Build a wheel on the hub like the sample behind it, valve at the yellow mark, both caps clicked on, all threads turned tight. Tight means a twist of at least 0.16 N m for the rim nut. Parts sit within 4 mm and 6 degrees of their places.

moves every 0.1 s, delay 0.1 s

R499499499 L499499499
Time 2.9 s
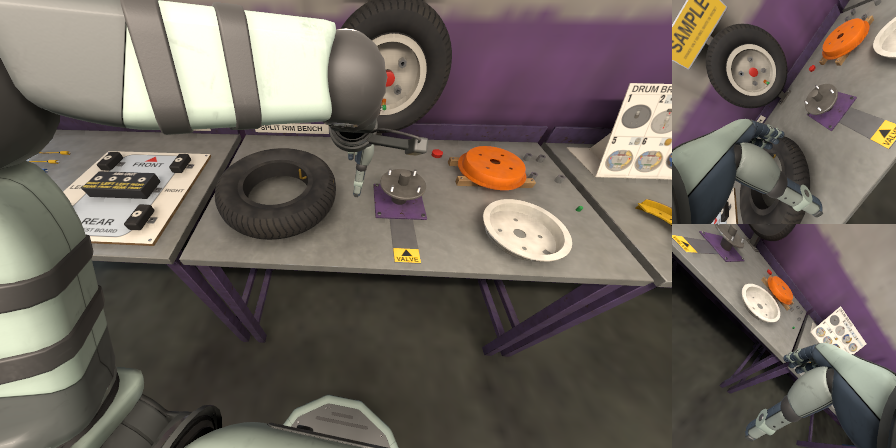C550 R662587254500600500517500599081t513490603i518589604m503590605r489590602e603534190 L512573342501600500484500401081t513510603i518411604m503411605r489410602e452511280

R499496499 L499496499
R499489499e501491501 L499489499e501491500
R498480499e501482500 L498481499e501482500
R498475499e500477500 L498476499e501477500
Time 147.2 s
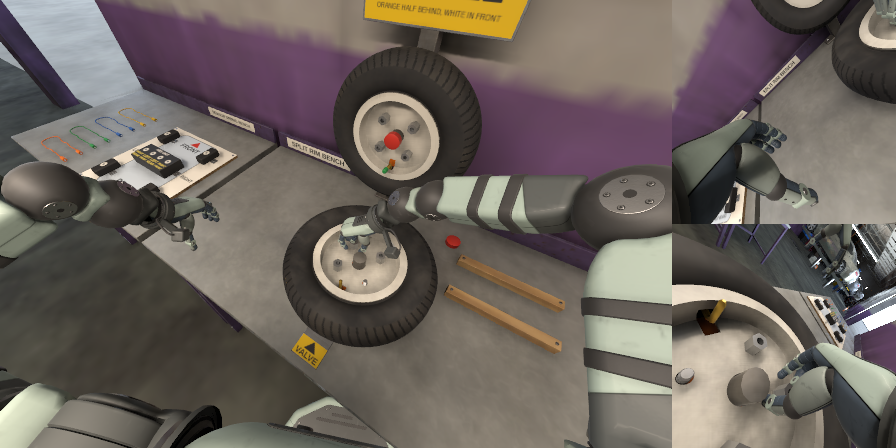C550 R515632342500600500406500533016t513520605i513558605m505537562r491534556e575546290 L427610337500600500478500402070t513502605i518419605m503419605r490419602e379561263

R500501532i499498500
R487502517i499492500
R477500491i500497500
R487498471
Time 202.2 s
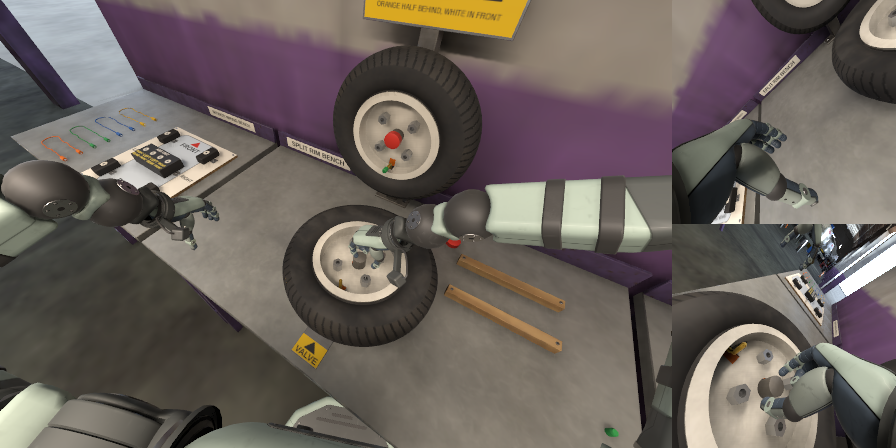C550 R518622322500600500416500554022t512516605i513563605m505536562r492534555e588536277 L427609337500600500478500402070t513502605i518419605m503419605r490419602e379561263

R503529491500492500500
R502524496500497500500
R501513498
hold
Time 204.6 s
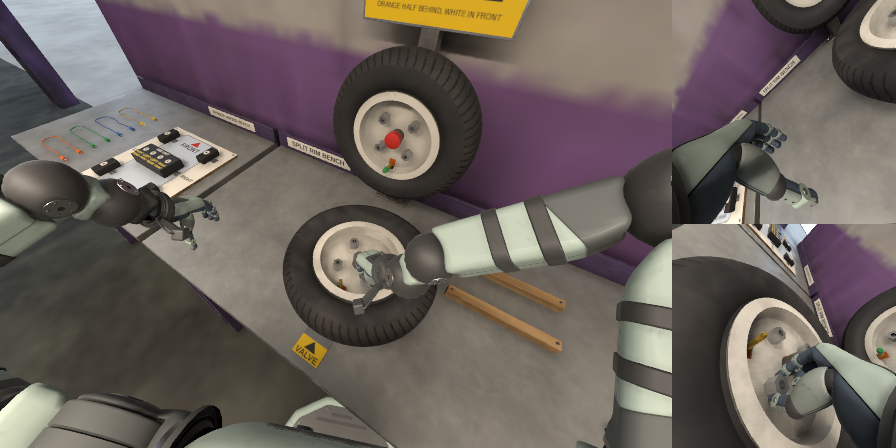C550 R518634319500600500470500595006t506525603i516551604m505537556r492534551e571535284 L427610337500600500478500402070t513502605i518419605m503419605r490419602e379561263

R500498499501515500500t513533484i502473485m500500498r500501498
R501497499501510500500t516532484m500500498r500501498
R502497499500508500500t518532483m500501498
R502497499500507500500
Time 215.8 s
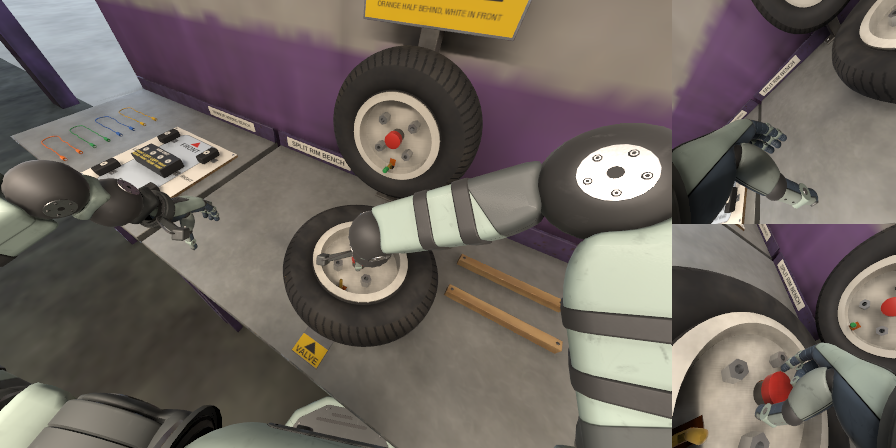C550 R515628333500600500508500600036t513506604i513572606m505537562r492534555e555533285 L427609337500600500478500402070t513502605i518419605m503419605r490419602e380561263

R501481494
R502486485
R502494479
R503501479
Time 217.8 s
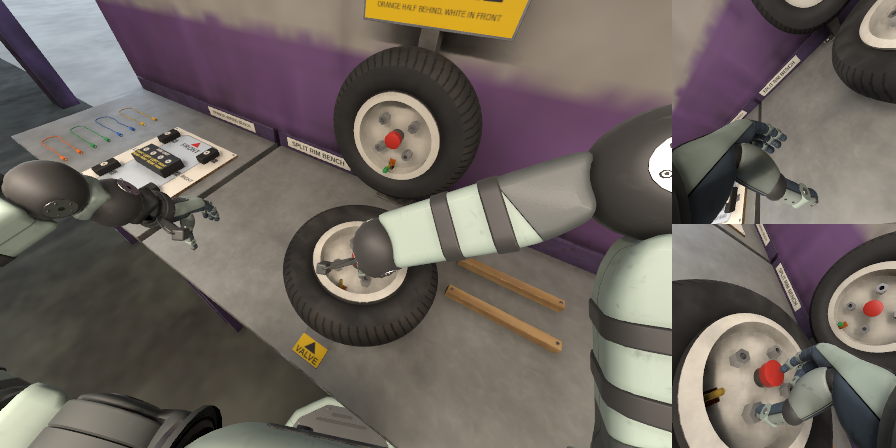C550 R515622325500600500508500600035t513506605i513571606m505537562r492534556e557527281 L427609337500600500478500402070t513502605i518419605m503419605r490419602e380561263

hold
hold
R502487498t500502500
R507477496501502500500t500505500i500496500
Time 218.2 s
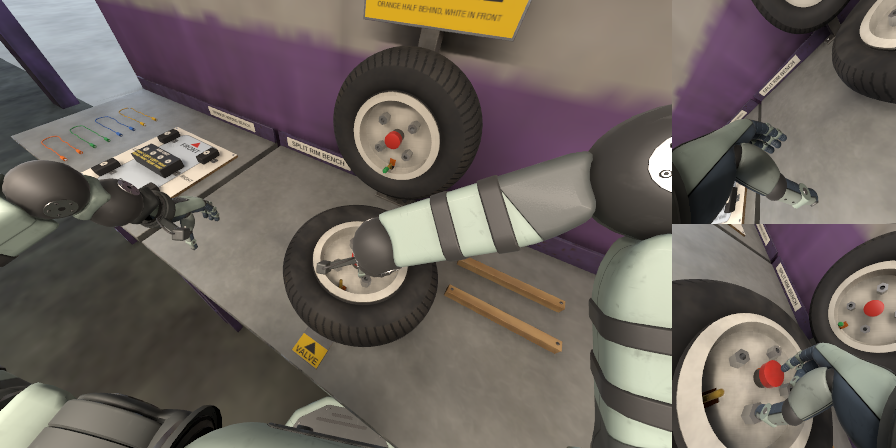C550 R515620325500600499508501600035t513507605i513572606m505537562r492534556e557526280 L427610337500600500478500402070t513502605i518419605m503419605r490419602e380561263

R525480490501508500500t500508500i500493500
R544490484500514500500t500510500i500490500
R557498481500518500500t500505500i500496500
R563501479500520500500t501518496i502483496m500500498r500500498e531496488
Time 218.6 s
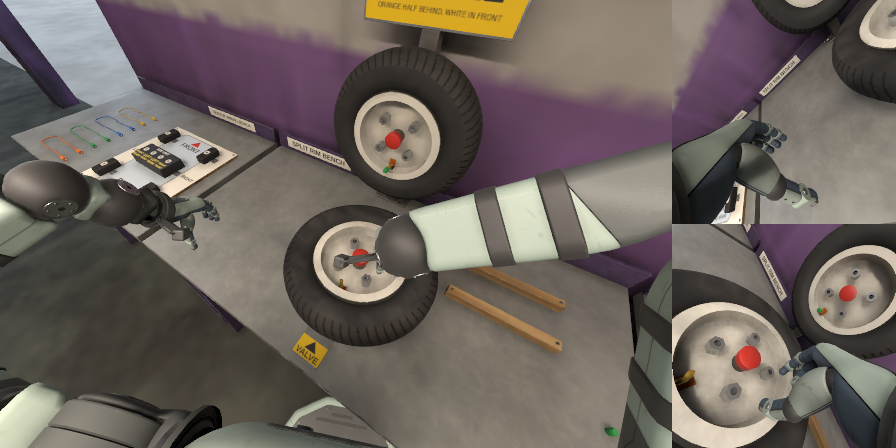C550 R528615321500600500521500598023t513515605i512564606m505537562r492534556e563522275 L427610337500600500478500402070t513502605i518419605m503419605r490419602e380561263

R564503478500521500500t500499500i500497500m499500500r501500500e532499488
R563504478500520499500t500499500i500499500m500500501r500500501e531501487
R563505478500520499500i499506501m500500501r500500501e531502486
R563507478500520500500e533506485
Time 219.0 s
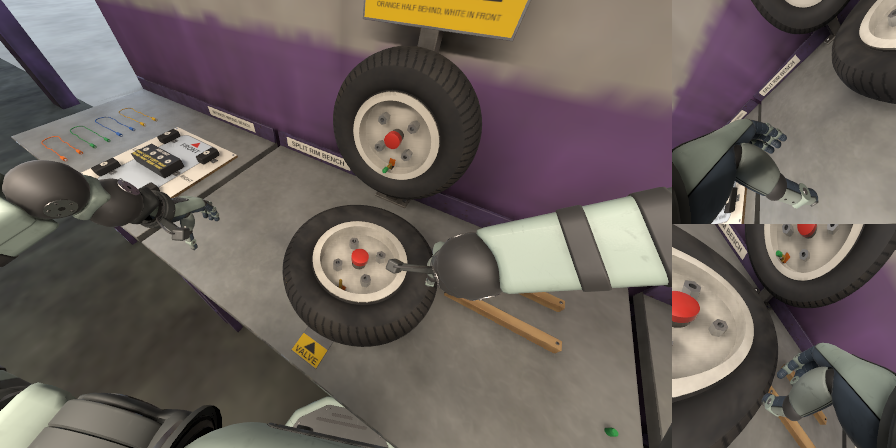C550 R557617311500600500552500585017t513518604i513559605m505536562r492534556e580521267 L427610337500600500478500402070t513502605i518419605m503419605r490419602e379561263

R562510479500520500500e535509486
R562512479500520499500e535513486
R561514478500520499500e529509484
R561515478500520500500e527509482
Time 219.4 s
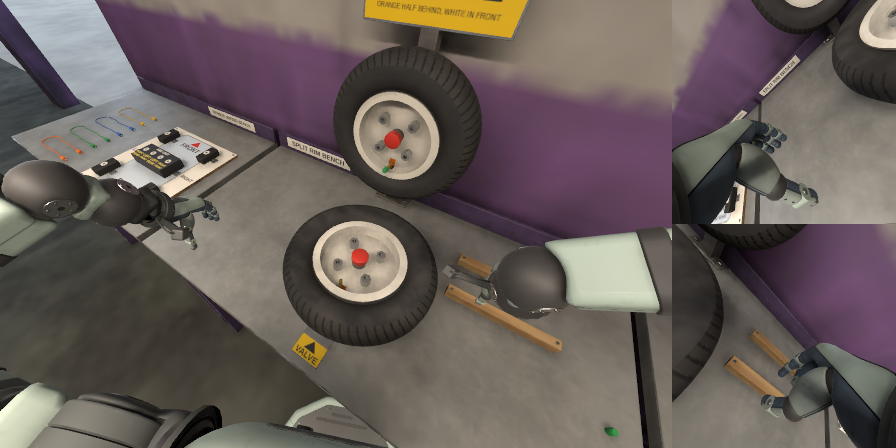C550 R579621303500600500572500569019t513518604i513561605m505537562r492534556e591524262 L427609338500600500478500402070t513502605i518419605m503419605r490419602e379561263

R560516479501520500500e531514481
R560518479501519499500e534521480
R561519479500519499500e534524476
R562518479500520499500e531524474
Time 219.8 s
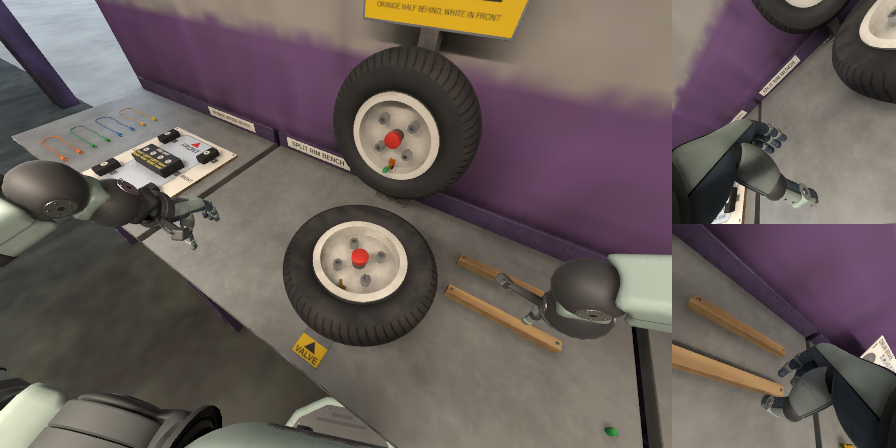C550 R607630293500600500590500543019t513518604i513561605m505537562r492534556e608532251 L427609338500600500478500402070t513502605i518419605m503419605r490419602e379561263

R560518478500520500500e527524473
R558517478500519500500e523523474
R554516480500518499500e518521479
R549514482500516499500
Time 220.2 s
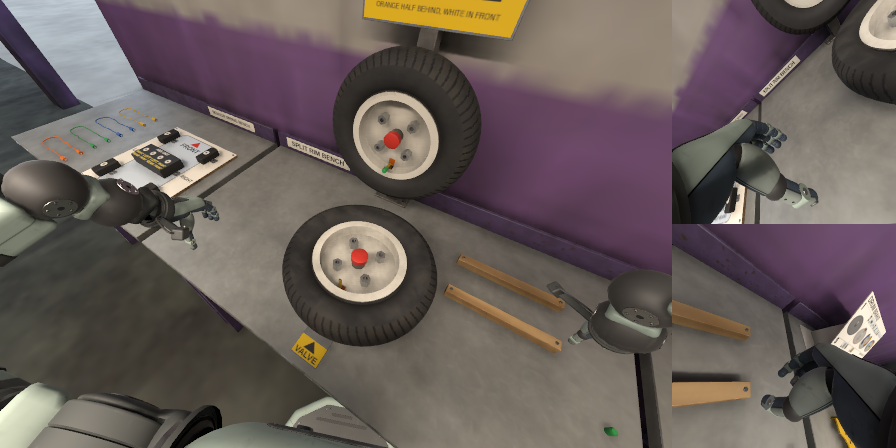C550 R631638285499600500599501517019t513518604i513561605m505537562r492534556e618542239 L427609338500600500478500402070t513502605i518419605m503419605r490419602e379561263

R537510487500512499500
R525507491500508499500
R512503495
hold
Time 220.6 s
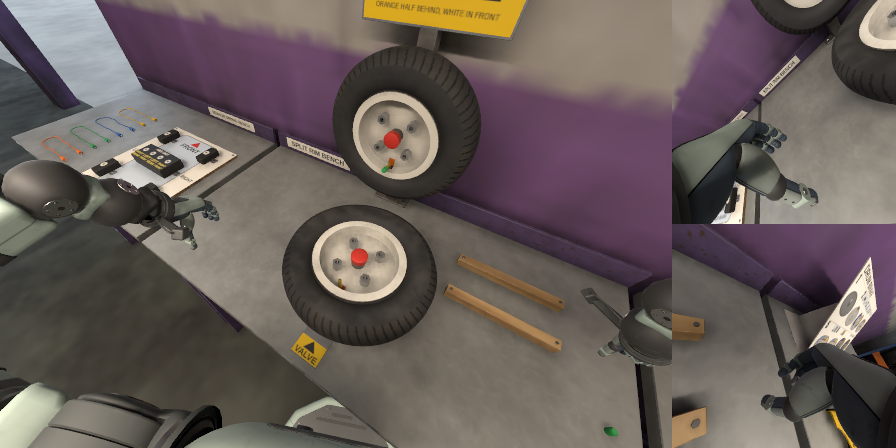C550 R642641281500600500600500504019t513518604i513561605m505537562r492534556e620546236 L427609338500600500478500402070t513502605i518419605m503419605r490419602e379561263

hold
hold
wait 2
R499500500
hold
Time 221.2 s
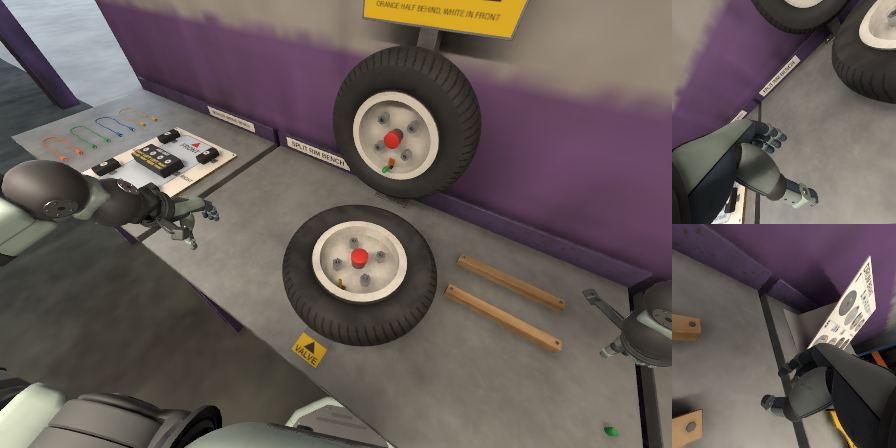C550 R643641281500600500600500504019t513518604i513561605m505537562r492534556e621546236 L427609338500600500478500402070t513502605i518419605m503419605r490419602e379561263

hold
hold
B496503497
B487510489
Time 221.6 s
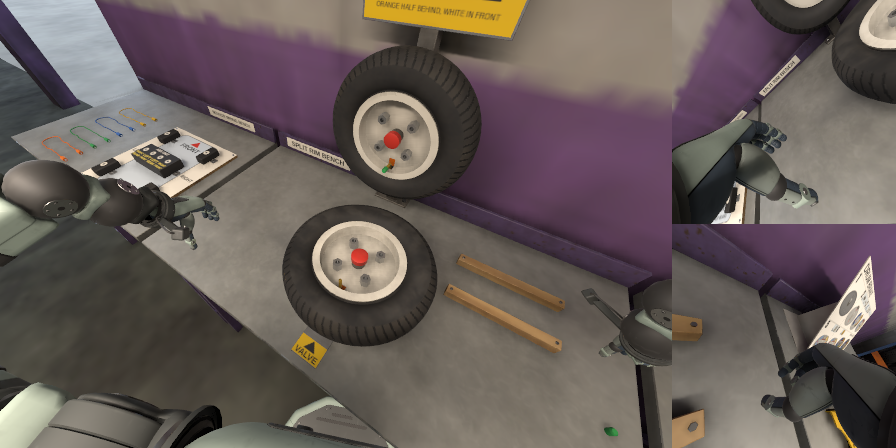C550 R642642281500600500600500504019t513518604i513561605m505537562r492534556e620546236 L427609337500600500478500402070t513502605i518419605m503419605r490419602e379561263

B474520477
R496496495501501500500 B465528469
B462531467
B467527472
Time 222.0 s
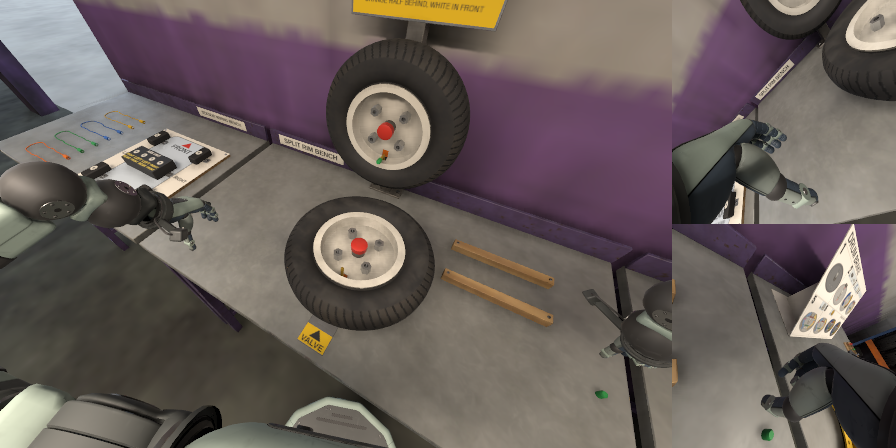C550 R641641280500600500600500504019t513518604i513561605m505537562r492534556e621546239 L426609337500600500478500402070t513502605i518419605m503419605r490419602e379562262

B479517482
hold
hold
R506505504
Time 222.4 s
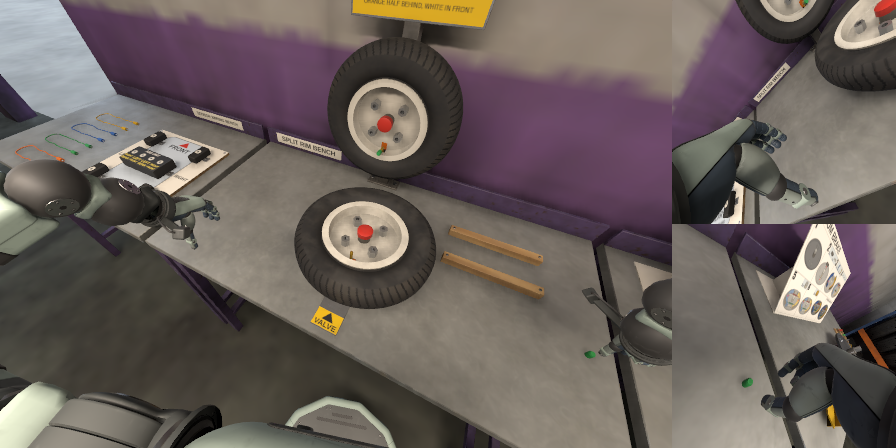C550 R643641282500600500600500504019t513518604i513561605m505537562r492534556e622546237 L427610338500600500478500402070t513502605i518419605m503419605r490419602e380560264

hold
hold
hold
hold
